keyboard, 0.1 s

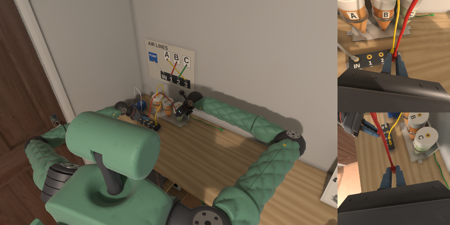R 2 875 1104, -45 79 42, 68 0 73, 12. L -207 977 1212, 67 67 33, 44 0 -90, 12. Base. Camera 1094, -4 61 79, 100 6 0

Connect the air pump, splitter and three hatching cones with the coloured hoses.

R> a6 f2 w18 i2 q1 j3 x12 L> a5 f2 w11 i2 q5 l3 x12
